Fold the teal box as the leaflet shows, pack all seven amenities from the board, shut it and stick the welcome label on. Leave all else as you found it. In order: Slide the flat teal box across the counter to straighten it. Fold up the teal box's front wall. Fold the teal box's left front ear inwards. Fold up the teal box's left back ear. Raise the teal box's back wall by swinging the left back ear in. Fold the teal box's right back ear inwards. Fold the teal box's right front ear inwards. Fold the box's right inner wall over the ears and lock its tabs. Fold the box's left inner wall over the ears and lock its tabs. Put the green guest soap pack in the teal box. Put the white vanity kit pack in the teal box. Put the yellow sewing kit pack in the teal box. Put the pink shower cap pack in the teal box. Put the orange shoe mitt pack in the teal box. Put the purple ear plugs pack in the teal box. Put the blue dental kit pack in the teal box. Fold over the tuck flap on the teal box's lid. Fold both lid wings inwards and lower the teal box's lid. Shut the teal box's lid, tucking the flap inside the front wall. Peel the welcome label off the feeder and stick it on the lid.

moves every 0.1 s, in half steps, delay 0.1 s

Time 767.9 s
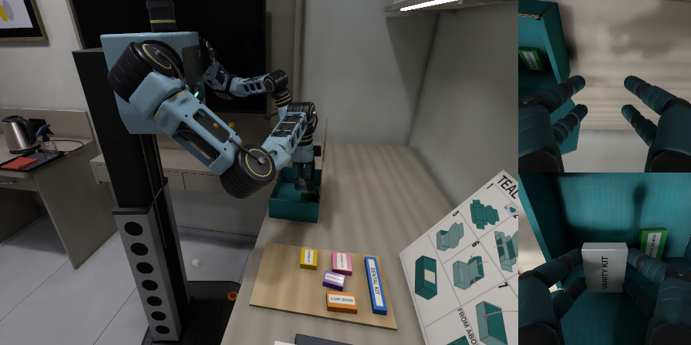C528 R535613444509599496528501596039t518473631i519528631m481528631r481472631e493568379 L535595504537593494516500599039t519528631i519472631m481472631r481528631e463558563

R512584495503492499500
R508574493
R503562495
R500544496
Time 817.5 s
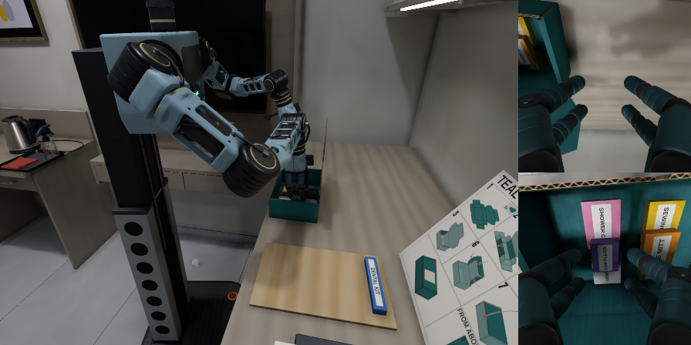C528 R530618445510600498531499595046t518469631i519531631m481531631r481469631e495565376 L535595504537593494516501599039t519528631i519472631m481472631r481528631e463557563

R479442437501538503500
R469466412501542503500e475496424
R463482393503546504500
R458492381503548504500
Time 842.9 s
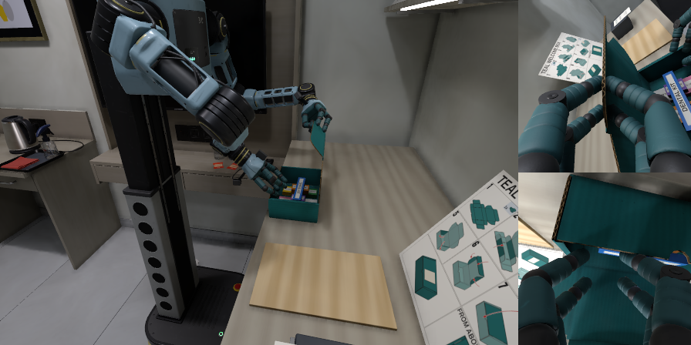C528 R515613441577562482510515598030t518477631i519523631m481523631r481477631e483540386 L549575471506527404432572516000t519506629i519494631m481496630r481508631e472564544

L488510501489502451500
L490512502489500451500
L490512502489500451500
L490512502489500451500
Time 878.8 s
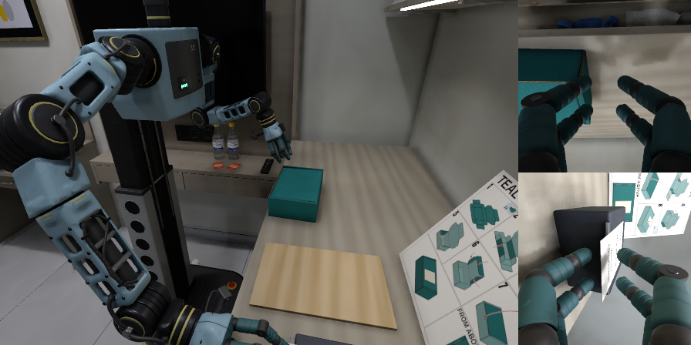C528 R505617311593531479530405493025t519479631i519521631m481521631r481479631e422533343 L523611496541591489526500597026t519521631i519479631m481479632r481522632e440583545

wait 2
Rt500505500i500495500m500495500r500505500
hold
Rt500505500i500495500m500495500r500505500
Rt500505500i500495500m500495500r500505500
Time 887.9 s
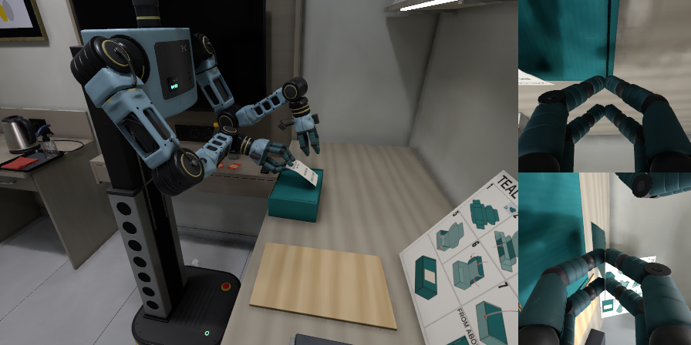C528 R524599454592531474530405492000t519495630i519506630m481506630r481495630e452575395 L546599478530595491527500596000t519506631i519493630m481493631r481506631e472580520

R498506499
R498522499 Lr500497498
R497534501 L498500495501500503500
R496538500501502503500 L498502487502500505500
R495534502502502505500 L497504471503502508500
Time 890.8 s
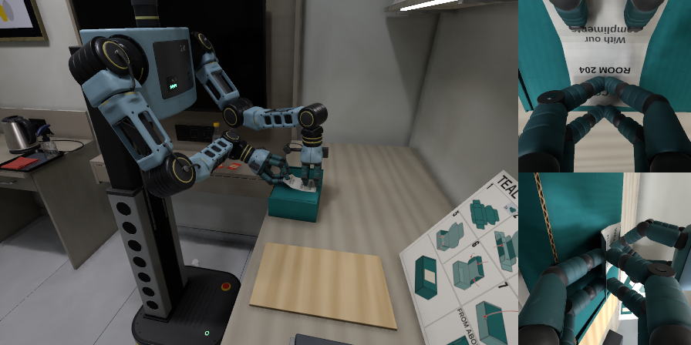C528 R521612455586546476544411488000t518494631i519509630m481509629r481494631e446579397 L541615449504600498527500596000t518505629i519495629m481495630r481505630e481569498

Ri500506501m500506501
Rt500501499i500507501m500507501 Lr500476486
hold
hold
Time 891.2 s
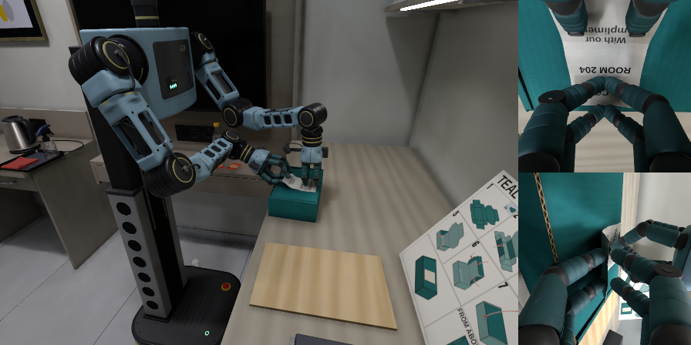C528 R521612455586546476544411488004t519494631i519515630m481515630r481494630e446579397 L541614449505600498527501596000t518505629i519495630m481495631r481505631e481569498

hold
Ri500508501m500508501
hold
Ri500508501m500508501
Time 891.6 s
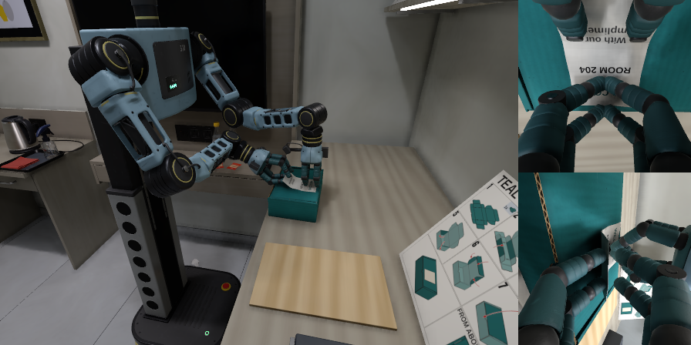C528 R521612455586546476544411488009t519494630i519520631m481520631r481494630e446579397 L541614449505600498527501596000t518505629i519495630m481495631r481505631e481569498

Ri500506500m500506500
Rm500504500
R495500502
R485500503
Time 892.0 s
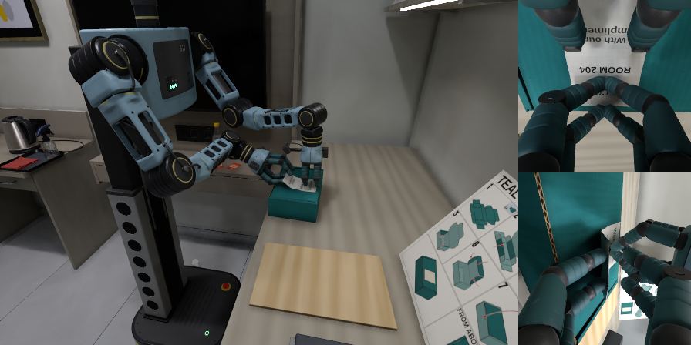C528 R521612455586546476544411488016t519495630i519527631m481527631r481494630e446579397 L541614449505600498527501596000t518505630i519495630m481495631r481505631e481569498

R477500506
R471500508
R466498509
R460498511
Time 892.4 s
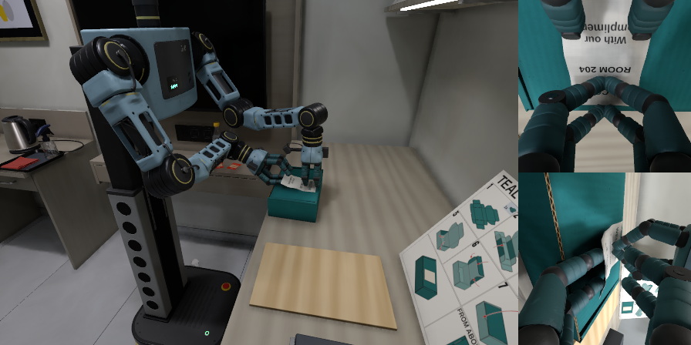C528 R519613455586546476544411488018t518493631i519528631m481528631r481492631e445579397 L541614449504600498527501596000t518505630i519495630m481495631r481505631e481570498

R459496501
R460492486
R459486458501500503500
R457480430500502504500e474490428
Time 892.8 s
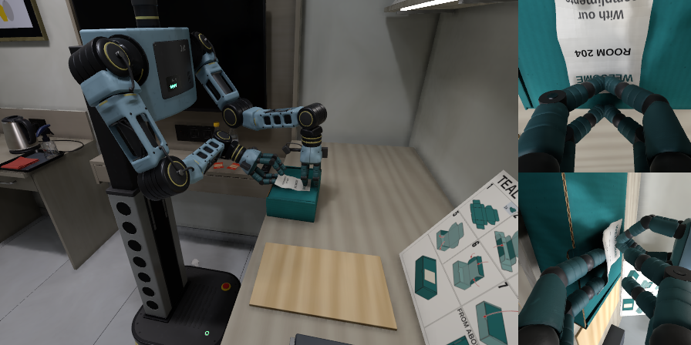C528 R513612455586546477544411488017t518494630i519528631m481528631r481491631e443580396 L541615449504600498527501596000t519505630i519495630m481495631r481505631e481570498

R455476409500502504500e470482410
R453474396500504504500t500499500r500505497e464474400
R453472392499504506500e458468399
R458474395r500501499e456460403
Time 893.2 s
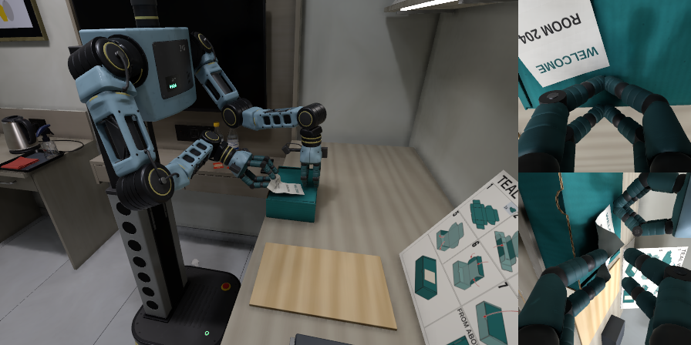C528 R505608440585548477546412487016t518495629i519528631m481528631r481494630e438577382 L541615449505600498527501596000t519505630i519495630m481495631r481505631e481570498

R470478414500502504500r500499500
R482488448
hold
hold
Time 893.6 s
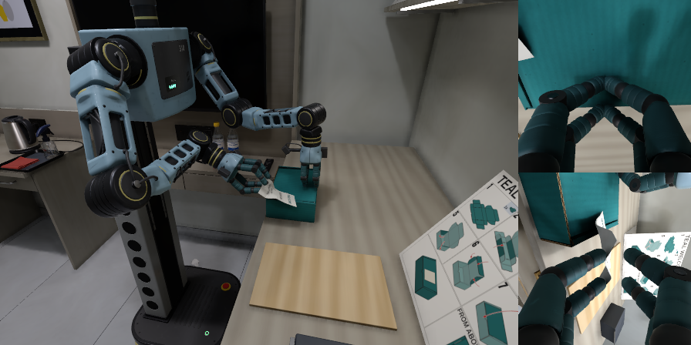C528 R500604427584550477548413486017t519494630i519528631m481528631r481494630e431571368 L541615448505600498527501596000t519505630i519495630m481495631r481505631e481570498

hold
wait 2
R504500500
R506502501
R509502500
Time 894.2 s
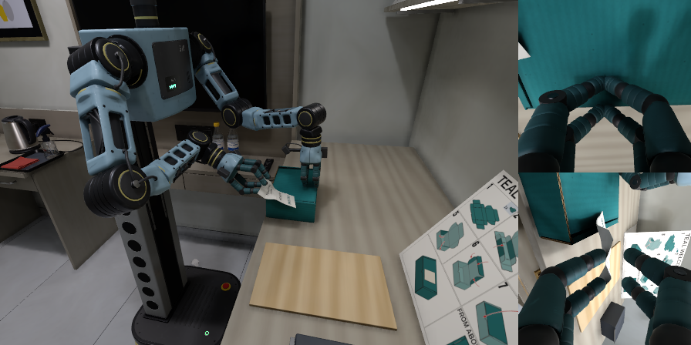C528 R499604427583550477548413486017t519494630i519528631m481528631r481493630e431571367 L541615449505600498527501596000t519505630i519495630m481495631r481505631e481570498

hold
R504502500
hold
hold
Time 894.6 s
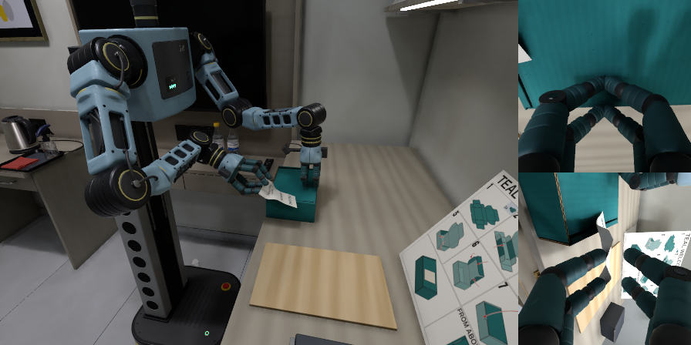C528 R500604427583550477548413486017t519494630i519528631m481528631r481493630e431571367 L541615449505600498527501596000t519505630i519495630m481495631r481505631e481570498

L502506505t500482491i500526484m500527483r500472483
L499492506t500478488i500531479m500533477r500467477
Rt500498500i500502500m500502500r500498500 L486482509t500478487i500532477m500533476r500466476
Rt500496500i500504500m500504500r500496500 L471476512m500534475
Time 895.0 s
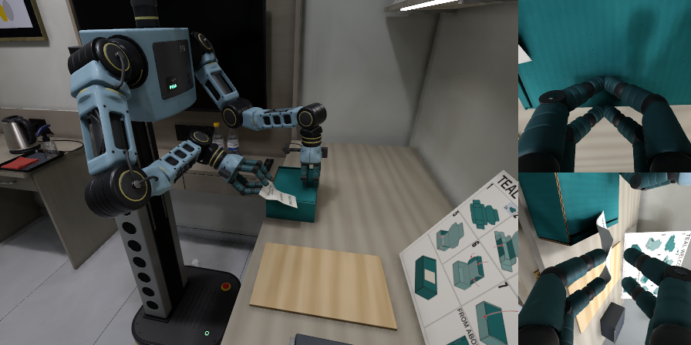C528 R500605426583550477548413486017t519494630i519528631m481528631r481493630e431571367 L541614449505600498527500596000t519504630i519495630m481495631r481504631e481570499

Rt500487501i500508500m500508500r500487501 L449480516502500501500i500533476r500466475
Rt500478501i500510500m500510500r500477501 L436488519
Rt500476500i500505500m500505500r500476500 L433498519501500503500
Rt500480499i500499500m500499500r500479499 L442504520
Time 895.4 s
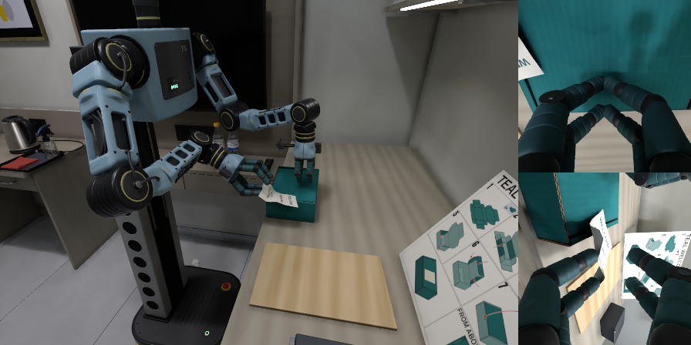C528 R501604427583550477548413486035t519482631i519534631m481534631r481483631e431571367 L535611451505600499527500596000t519504630i519495630m481495631r481504631e476574501

Rt500487499i500493500m500494500r500486498 L460514513501500503500
Rt500496500i500495500m500495500r500496500 L477524509m500533475r500467475e493508519
Rt500499501i500495500m500495500r500499501 L489530503t500484491i500525484m500526483r500474483
Rt500505501i500494499m500494499r500508501 L495532504t500491495i500516491m500517490r500483490
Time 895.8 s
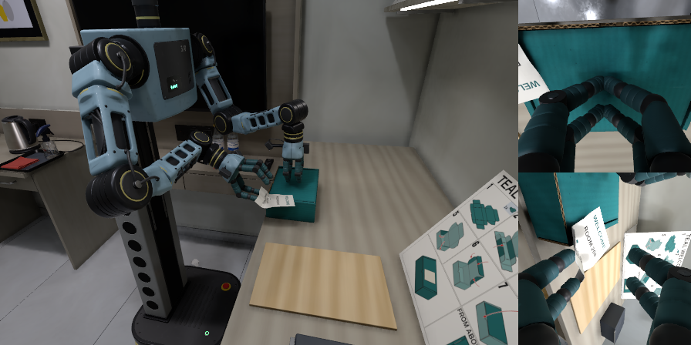C528 R501604427583550477548413486053t519462630i519532631m481532631r481463630e431571367 L527613453504600499527500596000t519504630i519495630m481495631r481504631e471578504

Rt500515499i500480495m500480495r500522497 L496522503t500498499i500507497m500507496r500493496
Rt500524495i500468488m500469488r500535490 Lt500501499i500502498m500502498r500498498
Rt500523493i500469486m500469486r500533487 L498508504501500503500t500492495i500514492m500515491r500485491
Rt500514496i500481492m500481492r500520493 L498500504t500483490i500526483m500527482r500473482
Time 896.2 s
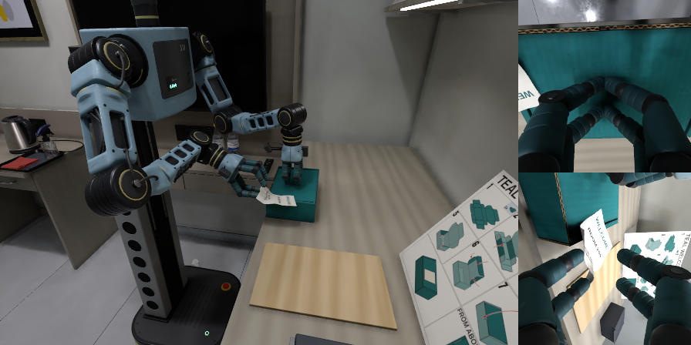C528 R500604427583550477548413486022t519477629i519515627m481515627r481481628e431571367 L527615453504600499527500596000t519506630i519494630m481494630r481505630e471578506

Rt500505500i500496501m500496501r500501502 L498488504t500478487i500531478m500532477r500468477
Rt500497504i500511508m500504505r500491506 L498480504i500531478m500532477r500468477
Rt500495504i500512508m500506505r500489506 Li500531478m500532477r500468477
Rt500494503i500512506m500507504r500490504 L497488501t500479488
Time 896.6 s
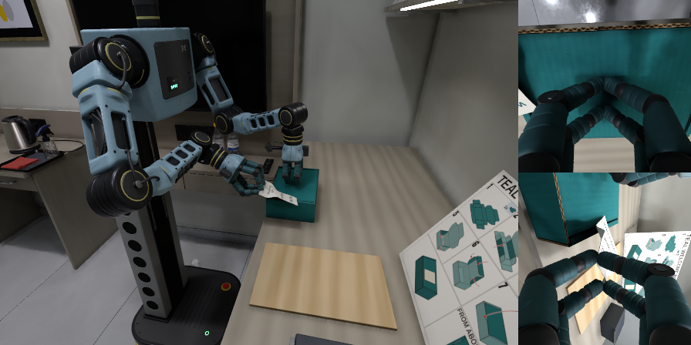C528 R501605426583550477548413486000t519487628i519502624m481505625r481490627e431571367 L527614453503600499527500596000t519505629i519495629m481495629r481504629e471578505

Rt500496501m500507503 Li500532478
Rt500501500i500501501m500501502r500502500 Lm500533477r500467477
Ri500500501m500501501r500502500 Lt500478487
Rt500501500i500500501m500500501 Lt500484491i500525484m500526484r500474484
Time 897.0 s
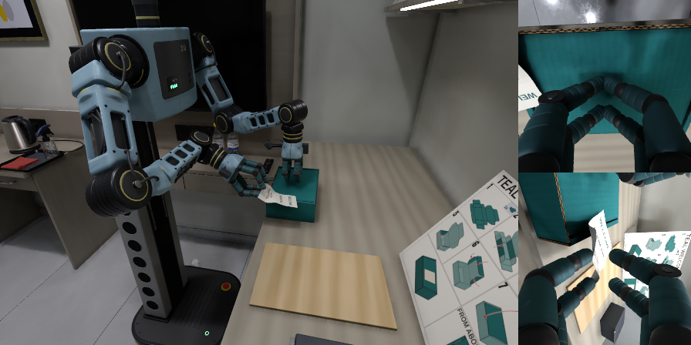C528 R501605427583550477548413486015t519481630i519512629m481512629r481482631e431571367 L527613453503600499527500596000t519504629i519495630m481495630r481504630e472578505

Ri500501501m500501501r500499500 Lt500491496i500516491m500517491r500483491
Rm500502501 Lt500497499i500507497m500507497r500493497
R494498503i500501500 Lt500501500i500502499m500503498r500497498
Rt500499500 Li500502499m500503498r500497498
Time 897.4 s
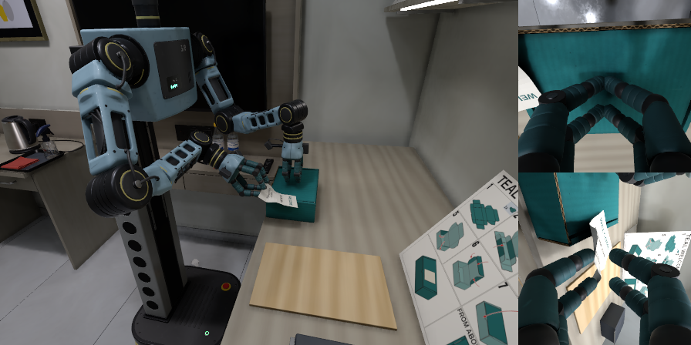C528 R501605427583550477548413486014t519483630i519513630m481513630r481483630e431571367 L527613453503600499527500596000t519505630i519494630m481494631r481505631e472578505

Ri500501500 Lm500503498r500497498
R496498503m500501500r500499500
hold
hold
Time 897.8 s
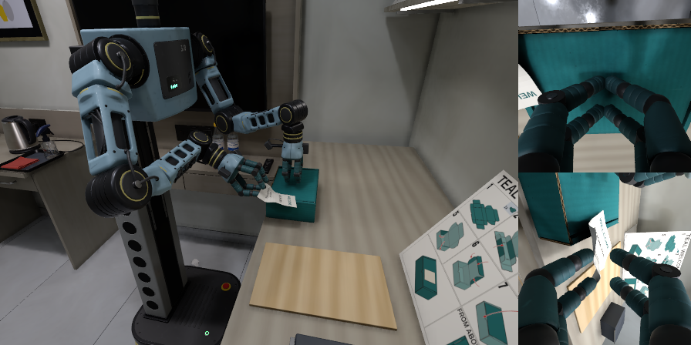C528 R500604427583550477548413486015t519482630i519513630m481514631r481482631e431571367 L527613453503600499527500596000t519507630i519494630m481493630r481506630e472578505

L507498499t500501500i500500499m500501499r500499499
L515498497t500509501i500491501m500492501r500509501
L523496494t500518501i500482501m500482501r500519501
L525498495t500518501i500480501m500480501r500521501
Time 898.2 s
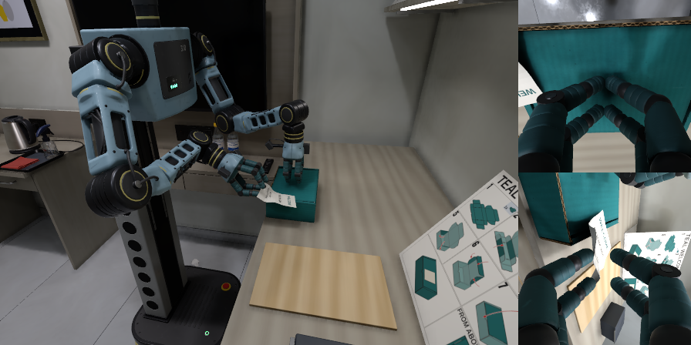C528 R500604427583550477548413486015t519482630i519513630m481514631r481482631e431571368 L528612453503600499527500596001t519509630i519492630m481492630r481507630e473577505

L525496495t500512500i500486500m500486500r500515500
L523498494r500507500
L523496494t500501500i500498500m500498500
L523496494t500499500r500500499
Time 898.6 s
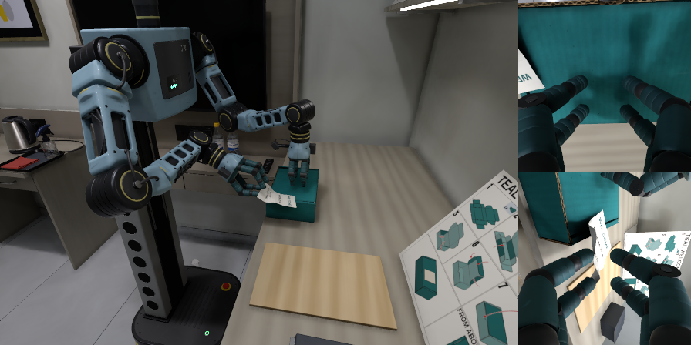C528 R500604427583550477548413486015t519482630i519513630m481514631r481482631e431571368 L532612452503600499527500596036t519527631i519474631m481474631r481527631e476575503

L525496495m500501500r500499500
L525498495i500501500
L520506497r500499500
L510516498
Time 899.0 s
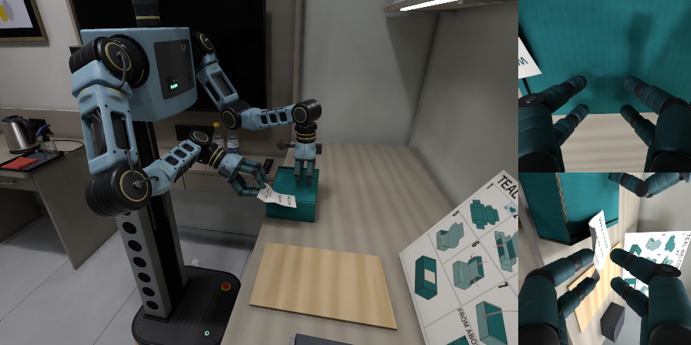C528 R500604427583550477548413486015t519482630i519513630m481514631r481482631e431571368 L537612450503600499527500596036t519526631i519474631m481474631r481526631e479572501

L504524500t500499500i500501500m500501500r500499500
L499528502
L499520502
Lm500501500
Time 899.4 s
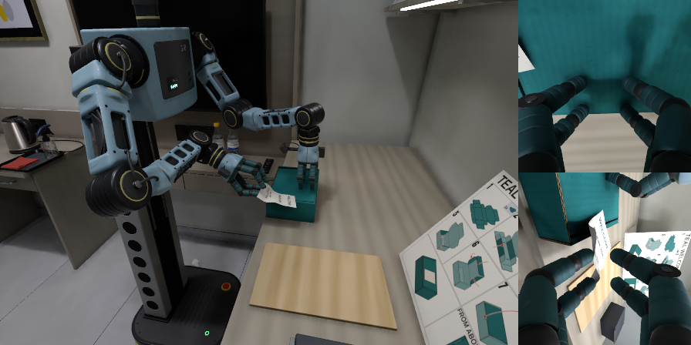C528 R500604427583550477548413486015t519482630i519513630m481514631r481482631e431571368 L538614450503600499527500596035t519526631i519474631m481474631r481526631e480571501

L499504502i500501500r500499500
L494492503t500499500
L483486507
R499498502 L468480510t500499500m500501500
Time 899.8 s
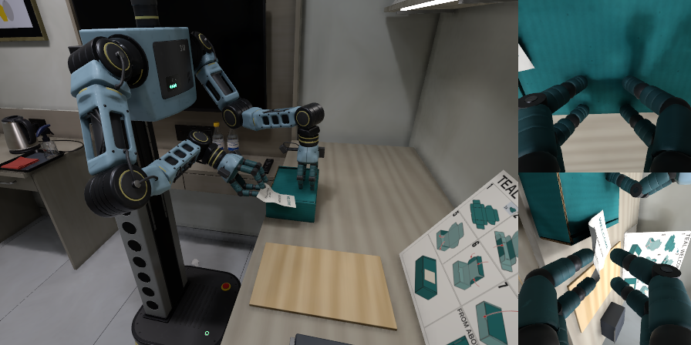C528 R500604427583550477548413486015t519482630i519513630m481514631r481482631e431571368 L538614450503600499527500596034t519526631i519475631m481474631r481526631e480571501

L450482514
L442490517
L443500518
L451506515
